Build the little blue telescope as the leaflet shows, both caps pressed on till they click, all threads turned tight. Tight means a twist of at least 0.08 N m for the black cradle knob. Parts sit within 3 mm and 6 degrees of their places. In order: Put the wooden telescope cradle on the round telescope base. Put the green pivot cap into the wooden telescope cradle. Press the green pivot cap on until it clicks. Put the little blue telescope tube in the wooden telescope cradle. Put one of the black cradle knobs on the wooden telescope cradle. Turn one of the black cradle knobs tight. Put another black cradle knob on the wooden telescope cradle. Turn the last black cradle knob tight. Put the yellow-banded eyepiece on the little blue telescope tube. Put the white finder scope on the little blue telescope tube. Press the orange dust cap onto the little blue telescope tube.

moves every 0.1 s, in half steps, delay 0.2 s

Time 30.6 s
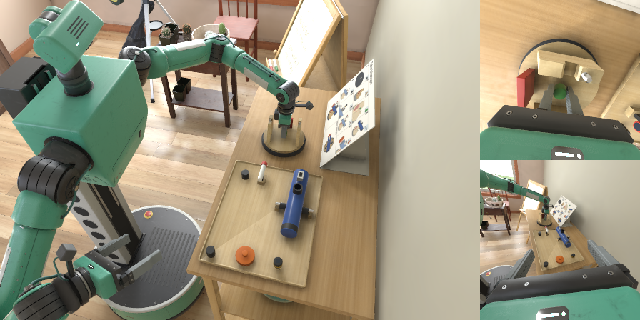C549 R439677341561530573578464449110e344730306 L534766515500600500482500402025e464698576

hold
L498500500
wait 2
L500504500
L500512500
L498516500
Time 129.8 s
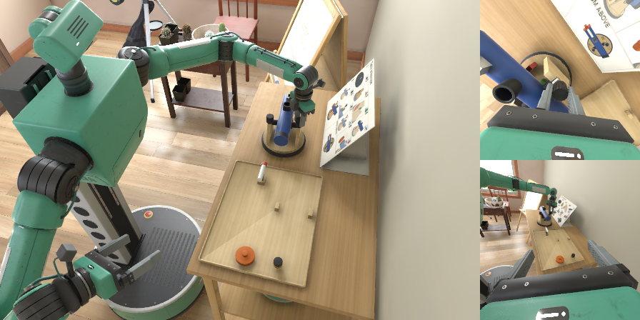C549 R439677340561530573578464449110e343730306 L547744508499600500533501405029e475691567

L498498500498600498500
L498498502500564500500
L498498502500522500500
hold
hold
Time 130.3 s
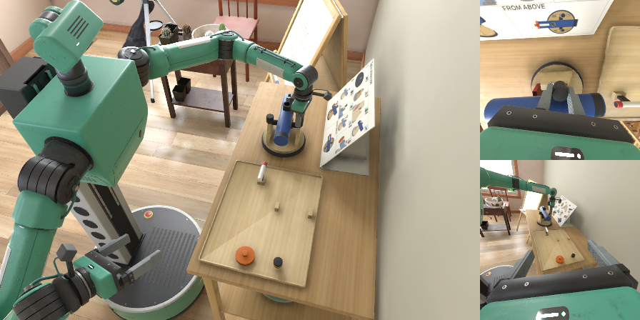C549 R439677341561530573578464449110e344730306 L547744509500600500455500411029e475690567

L498498500500500500510
L498498500500500500509
hold
hold
L498498502500476500500
L498498502500432500500
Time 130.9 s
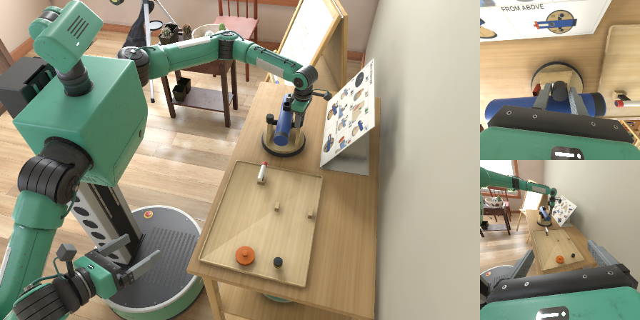C549 R439677341561530573578464449110e344730306 L547744508500600500455500411038e475690567

L498498500500400500500e502500498
L498498500500392500500
L498496500500392500500
L498498500500392500500
L498500500500392500500
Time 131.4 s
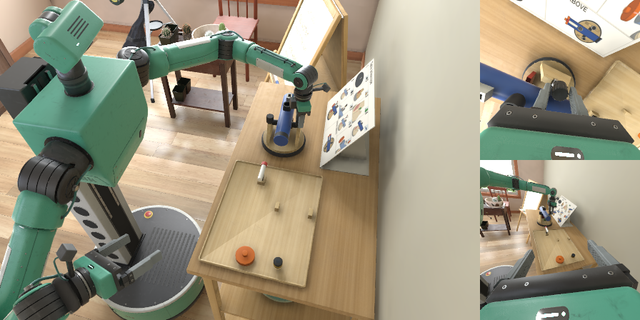C549 R439677341561530573578464449110e344730306 L547744509500600500518500402038e475690567

L498500500500390502500e502504496
L498498502500392502500
L498496502500390500500
L496500500500392500500
L498498500500392500500
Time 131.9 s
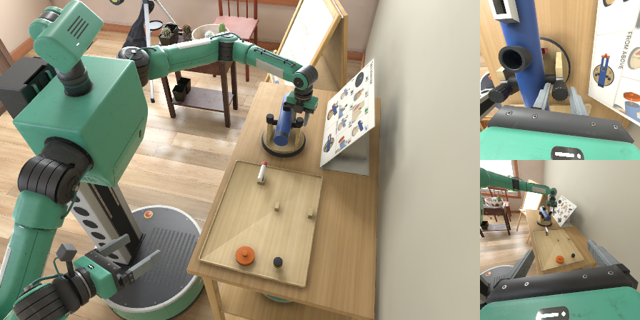C549 R439677341561530573578464449110e344730306 L547744509500600500594500466038e475692567

L498498500500392500500e502504496
L498498500500390500500
L498498502498390500500
L498500502498392502500
L498498502500394502500e504506494
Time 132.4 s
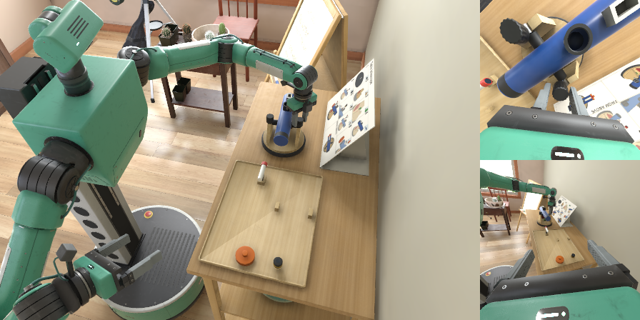C549 R439677340561530573578464449110e343730306 L547744508500600501577499563038e474694566

L498498500500392500500
L498498500500392500500
L498498500500392502500
L498498502500392500500e502506496
L498500502500392500500
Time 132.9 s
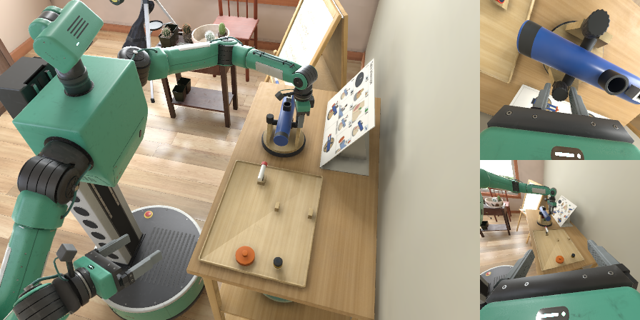C549 R439677340561530573578464449110e344730306 L547744508500600500486500599038e474697566

L498498500500390500500
L498498500500390500500
L498498500500390500500e502510494
L498498500498392500500
L498498500498394500500
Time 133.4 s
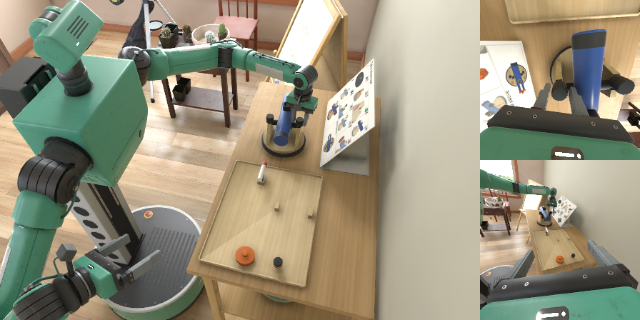C549 R439677341561530573578464449110e344730306 L547744509500600500408500538038e474700565

L498500500500392502500e502508494
L498500502500414502500
L500496502500460500500
L498498500
hold
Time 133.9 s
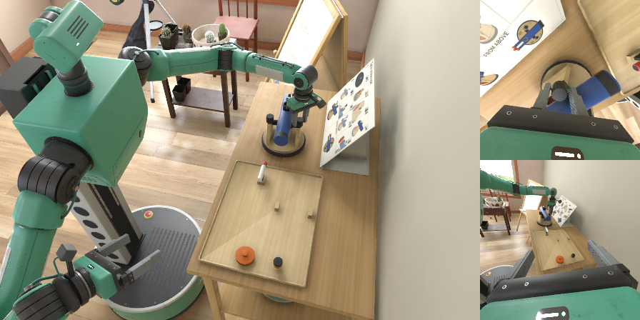C549 R439677340561530573578464449110e344730306 L547744508499600500416499446038e474702564

L498498502500502498496
L498498502
L498498502500500500500
L498498500500500500496
L498498500500500500500
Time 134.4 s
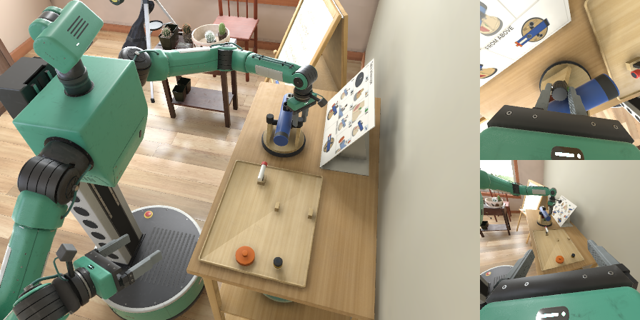C549 R439677341561530573578464449110e344730306 L547744509500600500418500443034e473702564

L498498500500500500496
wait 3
L498498500500500500496
hold
hold
L498498500500546500500
L498498500500592500500
L498498500500606498500
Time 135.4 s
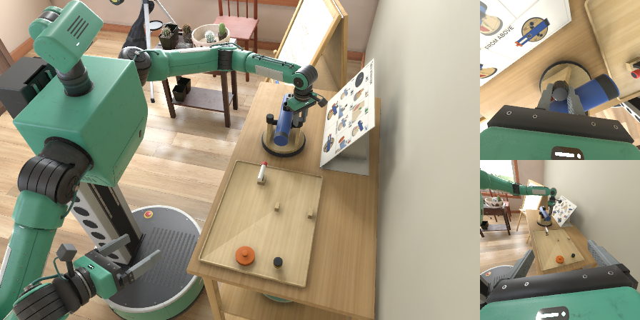C549 R439677341561530573578464449110e344730306 L547744509500600500416500447029e473702564

L498498500500608498500e502486504
L498498500500608500500
L498498500500608500500
L496498500500608498500
L496498500500610498500e502488502
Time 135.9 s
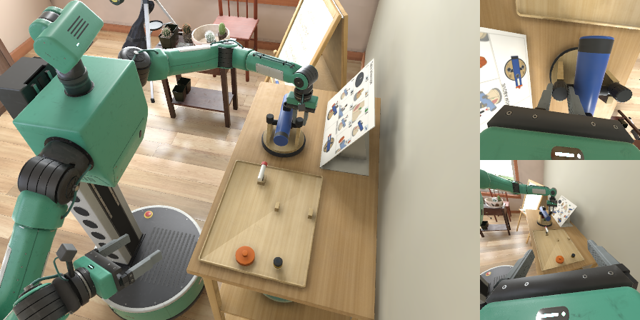C549 R439677341561530573578464449110e344730306 L547744509500600500410500544029e474699565

L496498500500610500500
L496498500500608500500
L496498500500608500500
L496498500500608500500e502488502
L496498500500610500500
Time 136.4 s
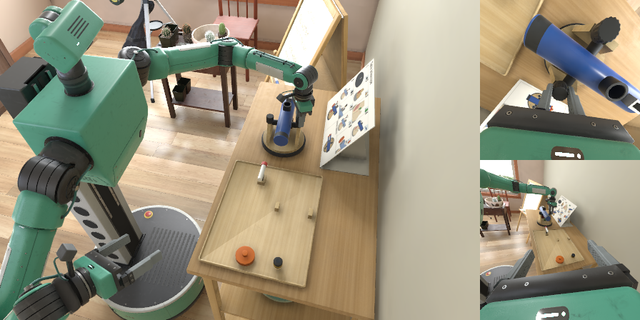C549 R439677341561530573578464449110e343730306 L548744508500600500492500600029e474697565

L496498502500608500500
L496498502500608500500
L496498502500610498500
L496498502500610498500e502488502
L496498502500608500500
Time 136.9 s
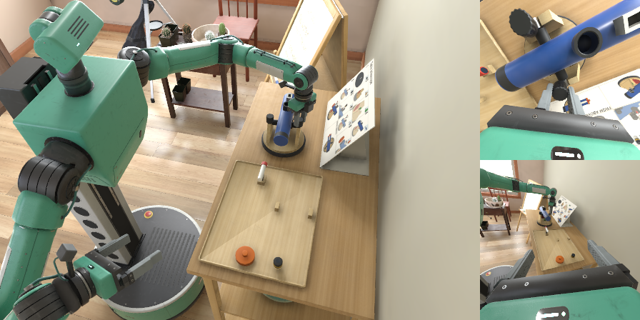C549 R439677340561530573578464449110e344730306 L547744508500600500581500558029e474694566

L498498502500608500500
L498498502500610498500
L498498502500608498500
L498498502500608498500e502490500
L498498502500608498500
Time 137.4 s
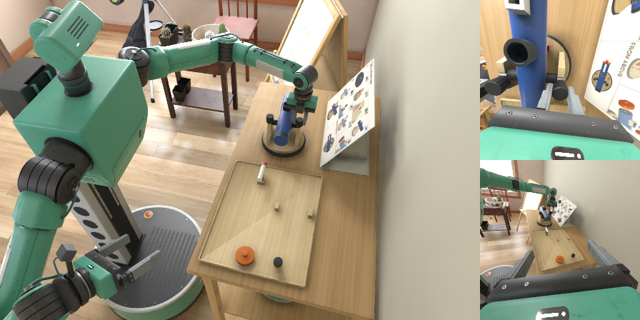C549 R439677340561530573578464449110e344730306 L547744508500600500591500459029e474693567

L498498502500608498500
L498498500500608498500
L498498500500610498500e502490500
L498498500500610498500
L498498500500602498500
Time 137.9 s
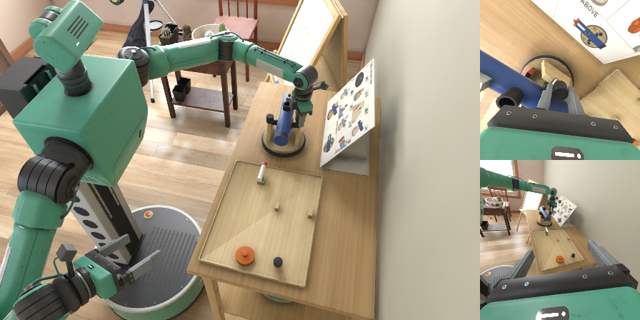C549 R439677341561530573578464449110e343730306 L547744509500600500513500401029e475691567

L498498500500564500500
hold
hold
hold
L498498500500500500510
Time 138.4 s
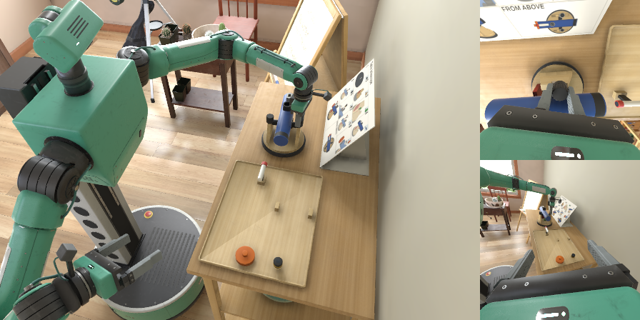C549 R439677341561530573578464449110e343730306 L547744509500600500455500411029e475689567

L498498500500500500509
hold
hold
L498498502500476500500
L498498502500432500500
L498498500500402500500e502502498
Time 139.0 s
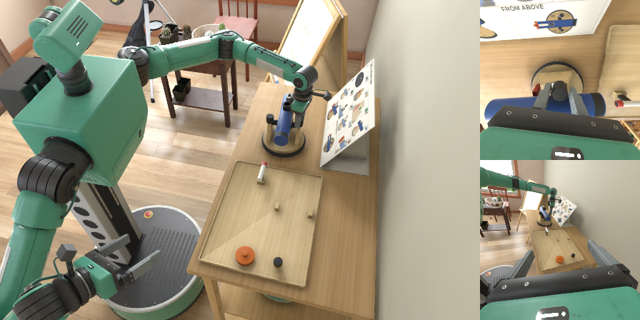C549 R439677340561530573578464449110e343730306 L547744508500600500455500411038e475689567

L498496500500392500500
L498496502500392500500
L498498502500392500500
L498500500500390500500
L498500500498390500500e504502496
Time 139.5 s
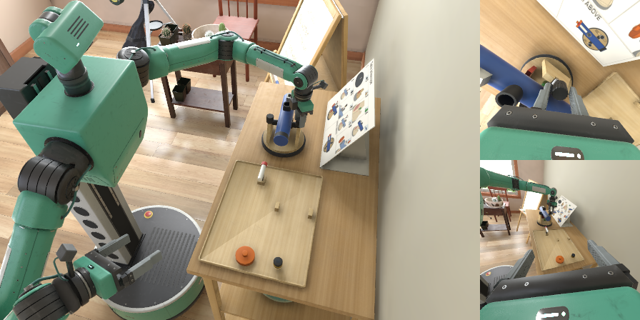C549 R439677340561530573578464449110e344730306 L547744509500600500538500407038e475691567

L498498500500392500500
L498496500500390500500
L498500500500392502500
L498498502500392502500
L498498502500392500500e500504498
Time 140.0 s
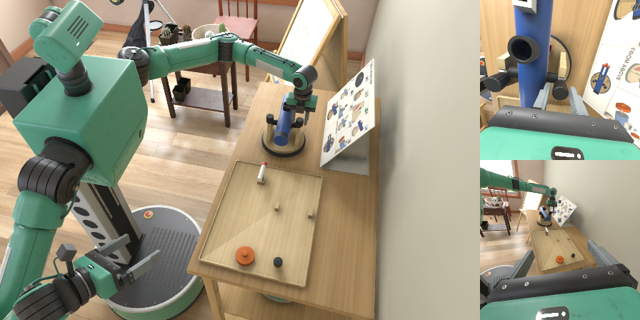C549 R439677341561530573578464449110e344730306 L547744508500600500599500485038e474692567

L498498500500392500500
L498498500498390500500
L498500500498390500500
L498498502500392502500
L498498502500392502500e504506494
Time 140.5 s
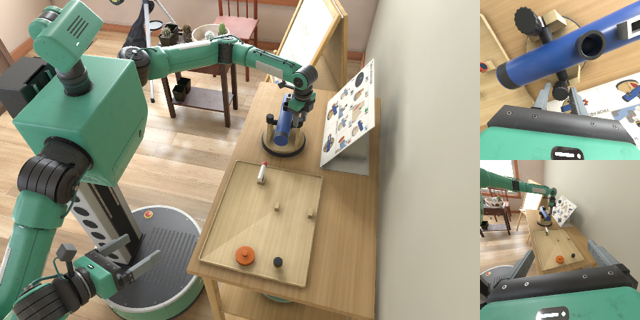C549 R439677341561530573578464449110e343730306 L547744508500600500563500578038e474695566

L498498500500392500500
L498498500500392500500
L498498500500392500500e502506496
L498498502500392500500
L498498502500390500500
